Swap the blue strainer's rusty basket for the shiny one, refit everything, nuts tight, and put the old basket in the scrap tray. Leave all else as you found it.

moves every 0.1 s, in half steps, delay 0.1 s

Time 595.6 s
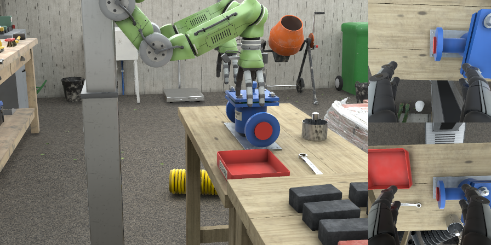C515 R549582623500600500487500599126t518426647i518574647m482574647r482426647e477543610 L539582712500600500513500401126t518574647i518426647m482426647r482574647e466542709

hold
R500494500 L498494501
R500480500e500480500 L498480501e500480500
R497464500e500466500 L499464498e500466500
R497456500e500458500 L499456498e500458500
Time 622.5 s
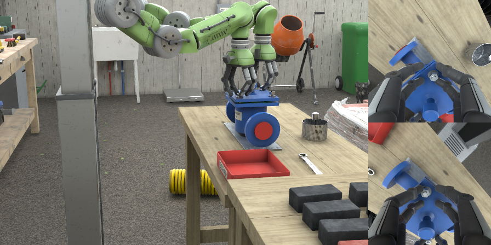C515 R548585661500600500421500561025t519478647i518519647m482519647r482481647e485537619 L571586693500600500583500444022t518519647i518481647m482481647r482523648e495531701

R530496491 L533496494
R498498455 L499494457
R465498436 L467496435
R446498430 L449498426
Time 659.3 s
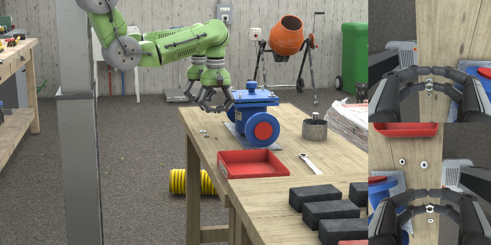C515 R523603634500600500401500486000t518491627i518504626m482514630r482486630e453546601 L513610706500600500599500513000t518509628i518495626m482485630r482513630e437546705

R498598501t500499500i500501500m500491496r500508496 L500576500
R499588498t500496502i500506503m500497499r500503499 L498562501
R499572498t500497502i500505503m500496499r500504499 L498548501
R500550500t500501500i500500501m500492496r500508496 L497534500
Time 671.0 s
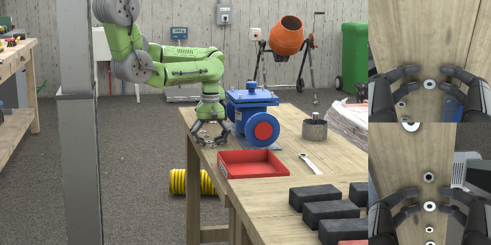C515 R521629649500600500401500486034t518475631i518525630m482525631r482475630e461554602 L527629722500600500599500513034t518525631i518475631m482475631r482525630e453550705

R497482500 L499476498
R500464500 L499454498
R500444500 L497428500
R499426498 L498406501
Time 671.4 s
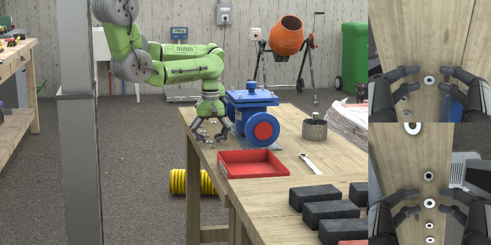C515 R521624649500600500401500486034t518475631i518525630m482525631r482475630e460552602 L527622722501600500599499513034t518525631i518475631m482475631r482525630e452548705

R497418500e499494498 L499396498e500468500
R499414498501502502500e501502502 L499396498e503464500
R507414495501506502500 L501396494
R513416491504512502500t500503500i500497500m500497500r500503500 L506398488t500503500i500498500m500498500r500503500
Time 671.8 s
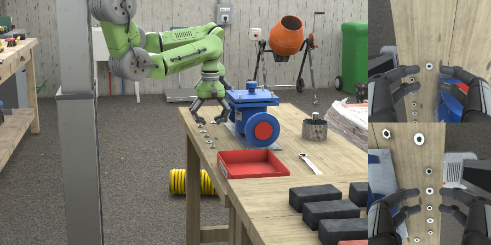C515 R521606649500600501401500487034t518475631i518525630m482525631r482475630e460551602 L527601722501600500599499513034t518525631i518475631m482475631r482525630e451541705

R523420481507522503500t500502499i500497499m500497499r500503499 L515402472i500497500m500497500
R532426473510532500500t500504499i500494498m500494498r500506498 L524410457
R542438463513542498500t500499500i500499500m500499500r500501500 L533428438
R550448456516548499500t500502499i500496499m500496499r500504499 L539446424
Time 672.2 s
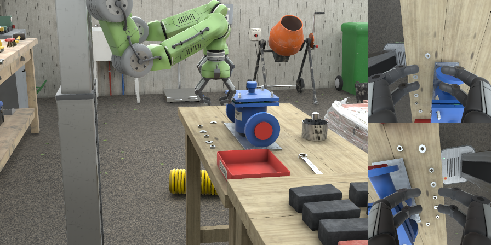C515 R526589645501600508400500506027t518478630i518521629m482521629r482479629e462549604 L531581715501600500599499514039t518528631i518472631m482472631r482527630e457534705

R556458451518554497500t500500501i500501501m500501501r500499501 L545466415
R559462449520558493500i500501501r500499501 L549482410
R561468448518560490500m500502501 L551494408
R559468449516560489500 L551498408
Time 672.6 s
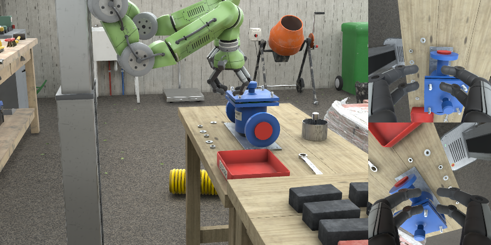C515 R539581635510598520411499545027t518478631i518521630m482521630r482479630e464550607 L541575697500600501599500513039t518528631i518472631m482472631r482528630e469532703

R558468450515560487500 L549498410
R556468451514560485500 L549498410
R553470453513556484500 L547498411
R549472458510550483500 L545502417
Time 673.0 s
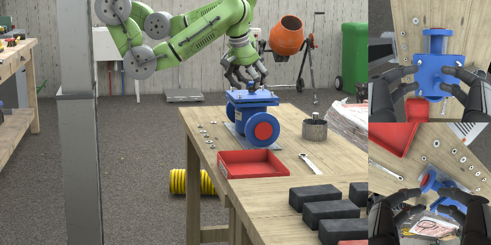C515 R552574624528593523439499579028t518478631i518522630m482522630r482478630e467552607 L552574677500600501599500513039t518528631i518472631m482472631r482528630e482532696

R537478469505540487500 L530512442
R525484480503528491500 L517520469
R509492491 L506516488
R500496500500504497500
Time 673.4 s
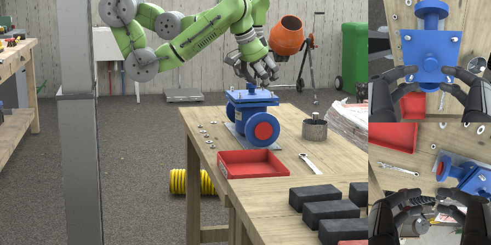C515 R560570618541589518461499592028t518478631i518522630m482522630r482478630e468553607 L558577666500600500599500513039t518528631i518472631m482472631r482528630e488532692

hold
hold
hold
hold
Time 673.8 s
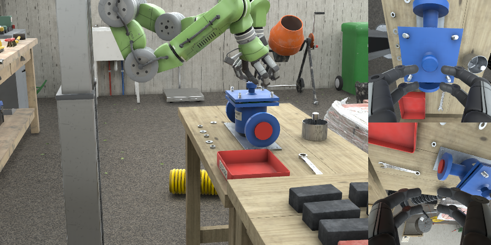C515 R560570618542589518462500592028t518478631i518522630m482522630r482478630e468553607 L558578666500600500599500513039t518528631i518472631m482472631r482528630e487532692

Rt500498501i500502502m500502502r500498502
R497498500t500490509i500513511m500513511r500487511
Rt500472516i500532517m500532517r500468517
Rt500456514i500540514m500540514r500460514
Ri500535506m500535506r500465506
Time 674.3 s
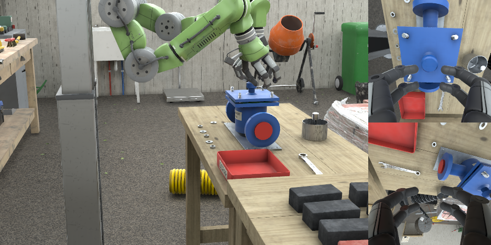C515 R560570618542589518462500592067t518459644i518542645m482542645r482458645e468553607 L558578666500600500599500513039t518528631i518472631m482472631r482528630e487532692

hold
Rt500489498i500513498m500513498r500487498
hold
Ri500504499
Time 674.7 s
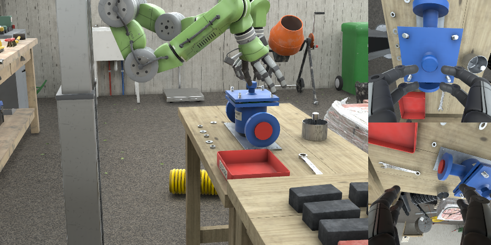C515 R560570618542589518462500592126t518429647i518572647m482571647r482429647e468553607 L558578666500600500599500513039t518528631i518472631m482472631r482528630e487532692

Rt500499500i500500499m500500499r500500499
R498500501t500511500i500493500m500493500r500507500 L497506502
R498502501t500514500i500488500m500488500r500512500 L498520504
Ri500488500m500488500r500512500 L498532504500502500500
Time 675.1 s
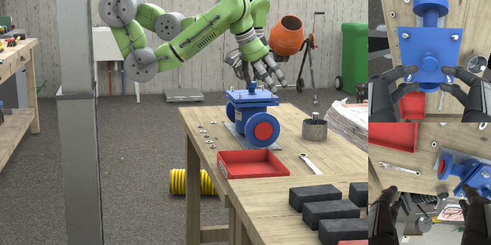C515 R560570618542589518462500592121t518432647i518569647m482569647r482431647e468553607 L558579666500600500599500513039t518528631i518472631m482472631r482528630e487533692

Rt500507500i500489500m500488500r500512500 L500534503
Rt500505500i500489500m500488500r500512500 L498534501500500500500
Rt500505500i500488500m500488500r500512500 L498530501t500498500i500501500m500501500
Rt500505500i500488500m500488500r500512500 L496520501t500493500i500505500m500505500r500495500
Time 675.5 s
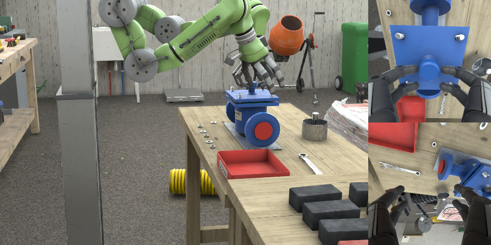C515 R561570618542589518462500592096t518443647i518555647m482554647r482446647e468553607 L558586667500600500599500513039t518528631i518472631m482472631r482528630e487536693

Rt500507500i500488500m500488500r500512500 L497508500
Rt500508500i500488500m500488500r500512500 L498504501t500496500i500505500m500505500r500495500
Rt500509500i500488500m500488500r500512500 L498500501i500505500m500505500r500495500
Rt500509500i500488500m500488500r500512500 Lt500499500i500505500m500505500r500495500
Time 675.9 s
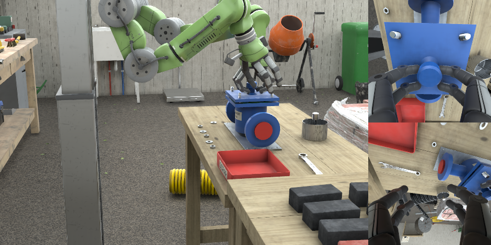C515 R560570618542589518462500592073t518451647i518540647m482540647r482460647e468553607 L558589667500600500599500513028t518521631i518477631m482477631r482523630e487537693

Rt500509500i500488500m500488500r500512500 Li500505500m500505500r500495500
Rt500509500i500488500m500488500r500512500 Lt500497500i500505500m500505500r500495500
Rt500512500i500495500m500495500r500505500 Lt500497500i500505500m500505500r500495500
Rt500512500i500495500m500495500r500505500 Lt500496500i500500499m500505500r500495500
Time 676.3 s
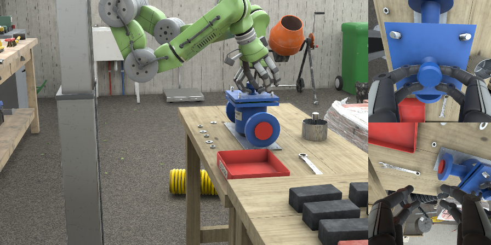C515 R560570618542589518462500592048t518463647i518526647m482526647r482474647e468553607 L558588666500600500599500513021t518519631i518482631m482483631r482517630e486537693

Rt500512500i500496500m500497500r500503500 Lt500496500m500505500r500495500
Rt500503499i500492498m500492498r500508498 Lt500501499m500505500r500495500
Rt500512496i500478493m500478493r500522493 Lm500505500r500495500
Rt500502500i500499500m500499500r500501500 Lm500505500r500495500
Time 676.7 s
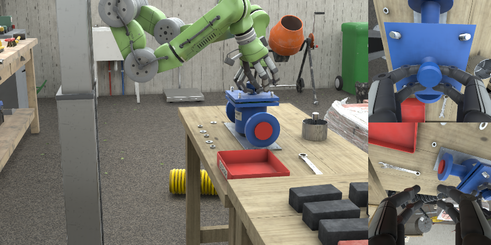C515 R561570618542589518462500592030t518474646i518520646m482520646r482480646e468553607 L558588667500600500599500513021t518518631i518481631m482489631r482511630e486537693

Rt500510498i500491497m500491497r500509497 L497496502m500505500r500495500
Rt500498502i500511503m500511503r500489503 L498488501m500505500r500495500
Ri500508502 L498478501t500494498i500507497m500506496r500495496
L498470501t500486493i500518490m500515489r500485489
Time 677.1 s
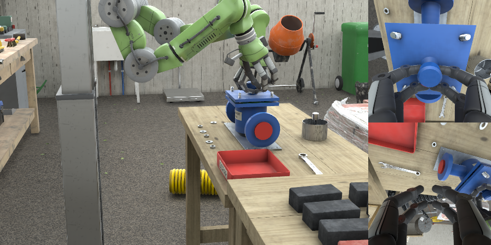C515 R560570618542589518462500592019t518481646i518515645m482515645r482485645e468553607 L558588667500600500599500513024t518520631i518480631m482493631r482507631e486537693

L500462500t500478487i500528481m500523481r500477481
L500452500t500478486i500530479m500524481r500476482
L497452500t500480486i500529479r500476482
L496452498i500528480m500524481
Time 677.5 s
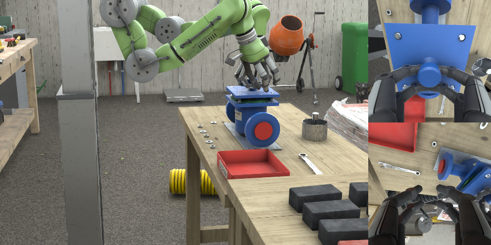C515 R561570618542589518462500592028t518478647i518521646m482521646r482479646e468553607 L558582667500600499599500513016t518515631i518483631m482495629r482505629e487535693

L497464500t500480486m500525481
hold
hold
hold
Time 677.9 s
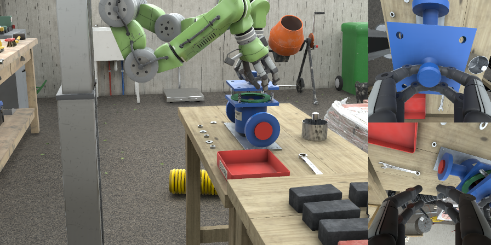C515 R561570618542589518462500592028t518478647i518522646m482521646r482479646e468553607 L558579667500600499599500513016t517515632i518483632m482495630r482505629e487533693

hold
R494498502
hold
R494498502 L497488500
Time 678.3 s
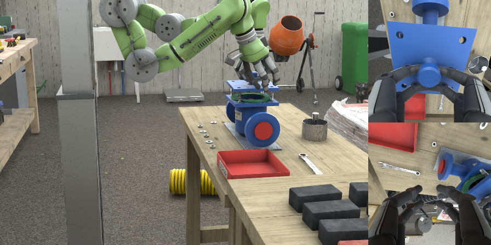C515 R561570618542589518462500592028t518478647i518522646m482521646r482479646e467553607 L558579667500600499599500513016t517515632i518483632m482495630r482505629e487533693

hold
R496498501
hold
L496484505
L494474516
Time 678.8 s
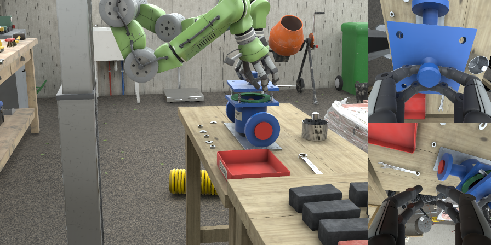C515 R560570618542589518462500592028t518478647i518522646m482521646r482479646e467553607 L558579667500600499599500513016t517515632i518483632m482495630r482505629e487533693

R498496504 L491466536
R511488512 L488472567
R528484527 L485482594
R556492546 L484488606
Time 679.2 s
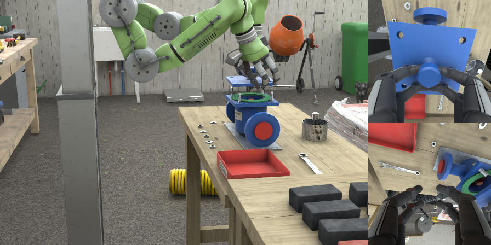C515 R562569619542589518462500592028t518478647i518522646m482521646r482479646e471553607 L557575677500600499599500513016t517514632i518483632m482495630r482505629e483532698

R577504561 L484490606
R586508567 L484490604
R586508567 L483490605
R583508566 L482488603
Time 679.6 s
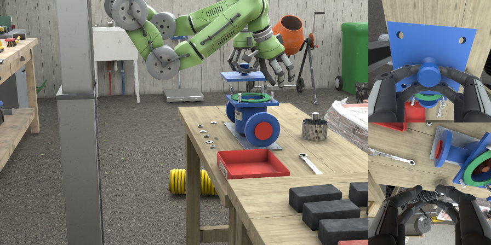C515 R579570632541590517462500592028t518478647i518522646m482521646r482479646e488551611 L554575699500600498599500513016t517514632i518483632m482495630r482505629e478532704

R575510569 L481486601
R552512581 L482486600
R521514590 L485488594
R473514584 L487490572
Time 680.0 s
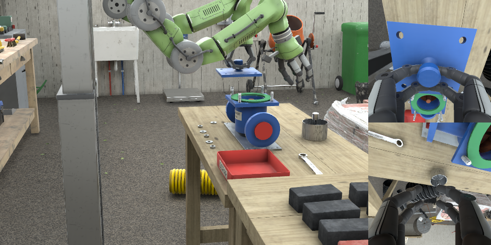C515 R593573649541590517462500592028t518478647i518522646m482521646r482479646e500548618 L551575721500600498599500513016t517514632i518483632m482495630r482505629e476531710

R431514572 L490488548
R406512558 L492486520
R398512547
R398512542
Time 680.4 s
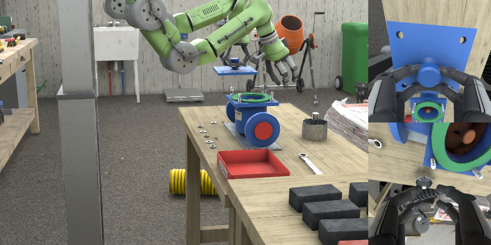C515 R580576664542589517462500592028t518478647i518522646m482521646r482479646e488551619 L550576731500600498599500513016t517514632i518483632m482495630r482505629e476531711

R405510539
R427508532 L500488497506500501500
R450506520 L499488498
R474502508
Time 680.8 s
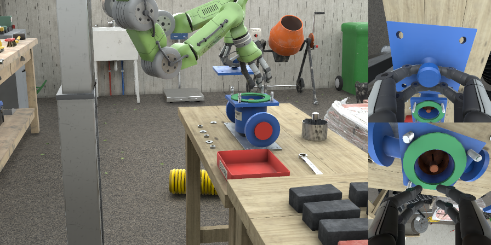C515 R562579672542589517462500592028t518478647i518522646m482521646r482479646e479554617 L550576730500600500599500513016t517514632i518483632m482495630r482505629e477531711

hold
hold
R498498497
hold
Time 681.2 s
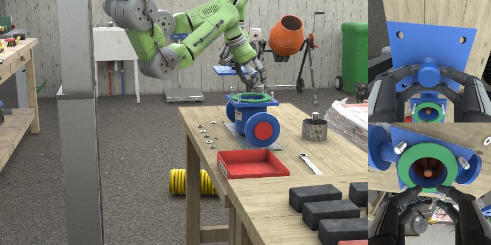C515 R560579673542589517462500592028t518478647i518522646m482521646r482479646e479554617 L550576730500600500599500513016t517514632i518483632m482495630r482505629e477531711

hold
L497484495
hold
hold
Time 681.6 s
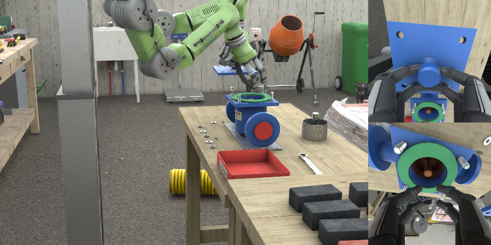C515 R560579673542589518462500592028t518478647i518522646m482521646r482479646e479554617 L550575730500600500599500513016t517514632i518483632m482495630r482505629e477531711

hold
R497516495
R497534492
R497548492
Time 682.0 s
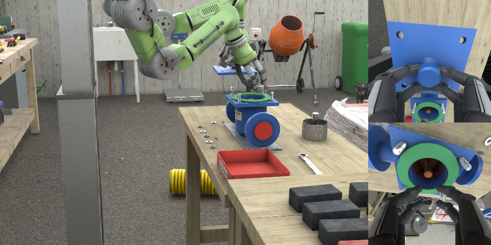C515 R560583673542589517462500592028t518478647i518522646m482521646r482479646e478554616 L550575730500600500599500513016t517514632i518483632m482495630r482505629e477531711

R497550495
R497544495
R495532496t500503500i500498500m500498500r500502500
R498518497t500505500i500496500m500496500r500504500
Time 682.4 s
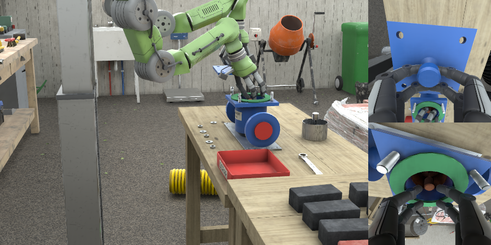C515 R561592672542589517462500592027t518479647i518521646m482521646r482479646e476556614 L550575730500600500599500513016t517514632i518483632m482495630r482505629e477531711

R496508498t500505500i500496500
Rt500505500i500496500m500496500r500504500
R496500498t500501500i500496500m500496500r500504500
Ri500501500m500496500r500504500
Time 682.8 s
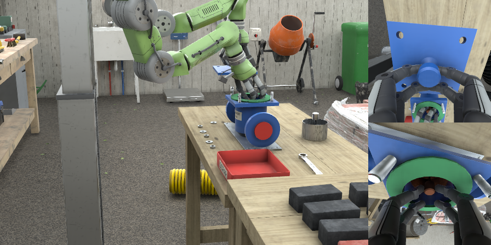C515 R560594672542589518462500592019t518483647i518518647m482516646r482484646e475556614 L550575730500600500599500513016t517514632i518483632m482495630r482505629e477531711

Rt500505498i500495498m500496499r500504499
Rt500514495i500483493m500485494r500515494
Rt500522490i500471486m500475487r500525487
Rt500523489i500468484m500475486r500525486
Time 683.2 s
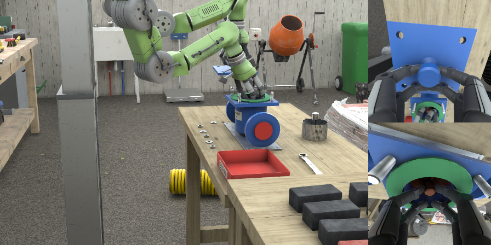C515 R560594672542589518462500592016t518485646i518517646m482506642r482494642e475556614 L550575730500600500599500513016t517514632i518483632m482495630r482505629e477531711

Rt500523489i500468484m500480489r500520489
R498496494t500522490m500482490r500518490
Rt500521490i500470485
R498496494i500470486m500483491r500517491
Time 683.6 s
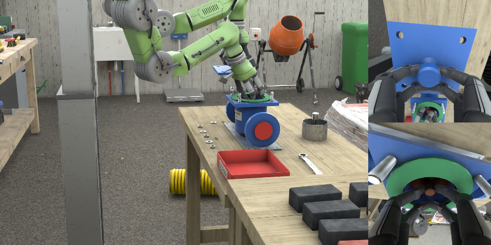C515 R561594672542589518462500592015t518485646i518517646m482505642r482495642e475556614 L550575730500600500599500513016t517514632i518483632m482495630r482505629e477531711

Rt500520491i500471487m500484492r500516492
hold
Rt500519491i500472487m500485492r500515492
R496484498t500518492i500473488m500486493r500514493
R496462498i500475488m500487493r500513493
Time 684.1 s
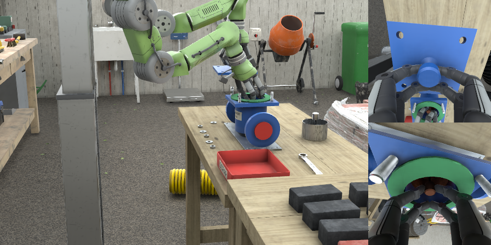C515 R561594672542589518462500592016t518485646i518517646m482505642r482495643e475556614 L550575730500600500599500513016t517514632i518483632m482495630r482505629e477531711

R496442498t500517493i500475489m500488494r500512494
R495430496i500476489
R498422497m500489494r500511494
R498420497t500516493i500477490m500489495r500511495
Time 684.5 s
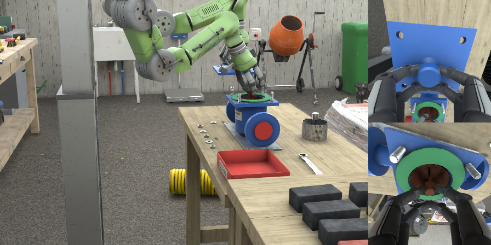C515 R561581672542589518461500592016t518485647i518517646m482505643r482494643e478554616 L550575730500600500599500513016t517514632i518483632m482495630r482505629e477531711

R496418498m500490495r500510495
R496418498t500515494i500478491m500491496
R502420486500496500500i500479491r500509496
R508422465500492500500
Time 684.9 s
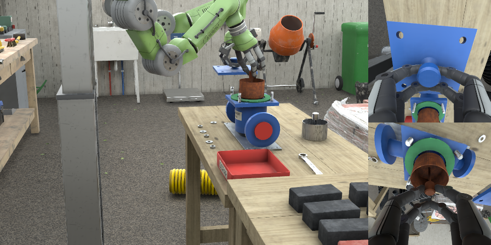C515 R561564672542589518461500592016t518485647i518517647m482506643r482494643e484550620 L550575730500600500599500513016t517514632i518483632m482495630r482505630e477531711

R515440438498486501500t500514494m500492496r500508496
R525470414498480501500i500480492
R533492397500476500500m500493496r500507496
R532498392500474500500i500481492
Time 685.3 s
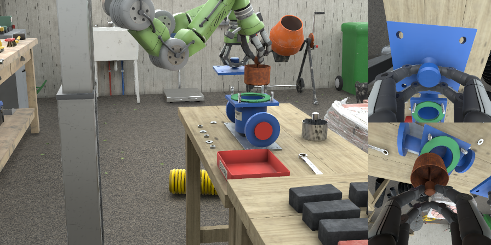C515 R565555658539589522450500587016t518485647i518517647m482506643r482494643e487547616 L550575730500600500599500513016t517514632i518483632m482495630r482505630e477531711

R527496391499474498500m500493497r500507497
R519498391499474498500i500480491m500492496r500508496
R507498391500474500500t500515494i500479491m500491496r500509496
R494498390499474498500
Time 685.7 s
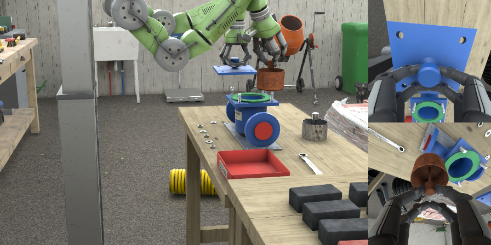C515 R571555636534589530434499576016t518485647i518517647m482506643r482494643e489546609 L550575730500600500599500513016t517514632i518483632m482495630r482505629e477531711

R481496392499474498500
R467498394498476501500
R458498398498476501500
R450498401497478500500
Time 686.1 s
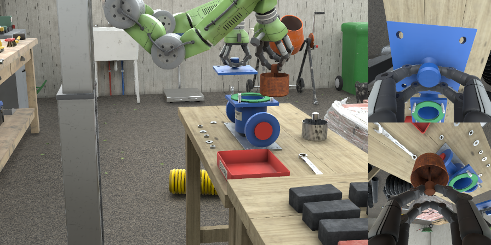C515 R567555613528589536422499562016t518485647i518517647m482506643r482494643e486541603 L550575730500600500599500513016t517514632i518483632m482495630r482505629e477531711

R445502404497478500500
R442508406498480501500
R443522411498480501500t500514494i500480491m500492496r500508496
R449540416498480501500
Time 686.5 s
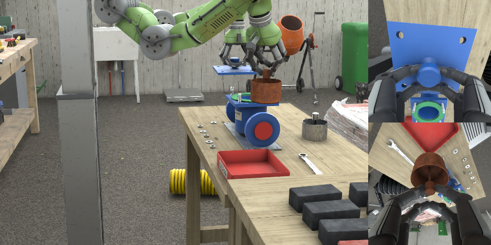C515 R556556593523589540413500549016t518485647i518517647m482506643r482494643e480533600 L550575730500600500599500513016t517514632i518483632m482495630r482505629e477531711

R455562429498484501500
R464580442498488501500
R475594461497490500500e491512501 Le504496499
R485598479
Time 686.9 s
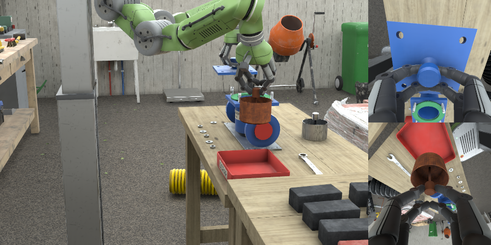C515 R548571580518589542408500539016t518485647i518517646m482506643r482494643e477534599 L550575730500600500599500513016t517514632i518483632m482495630r482505629e477531711

R490586490
R493564497
R496538498
hold
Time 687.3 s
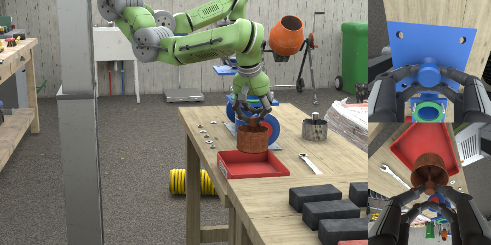C515 R547587578517589542407500538016t518485647i518517646m482506643r482494643e476539600 L550575730500600500599500513016t517514632i518483632m482495630r482505629e477531711

R496502498500500500500
hold
hold
R497516502
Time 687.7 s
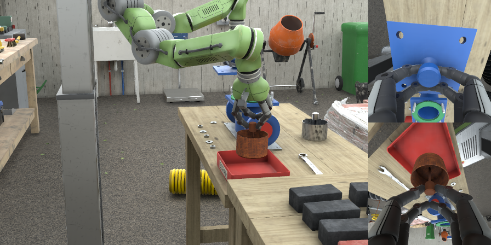C515 R547589578517589542407500538016t518485647i518517646m482506643r482494643e476539600 L550575730500600500599500513016t517514632i518483632m482495630r482505629e477531711

R496538505
R495554503
R496558501
R494548499
